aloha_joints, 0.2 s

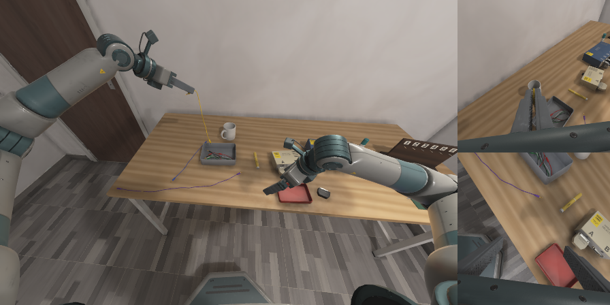R joints 54 56 -57 143 -117 91 36, 471 -212 170, 32 21 -92, 64 -76 6, 128. L joints 86 43 -67 98 -99 60 10, 762 127 413, 56 -56 -62, -71 -71 0, 7. Torso joints 707. Base. Camera 137 -4 674, 70 -3 -71, -4 -100 0
[1.508, 0.746, -1.163, 1.709, -1.722, 1.043, 0.179, 0.05, 0.938, 0.973, -0.992, 2.490, -2.045, 1.582, 0.631, 1.00, 0.707, 0.000, 0.000, 0.000]

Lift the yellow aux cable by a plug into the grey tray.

[1.508, 0.746, -1.163, 1.708, -1.722, 1.043, 0.179, 0.00, 0.938, 0.973, -0.992, 2.490, -2.045, 1.582, 0.631, 1.00, 0.707, 0.000, 0.000, 0.000]
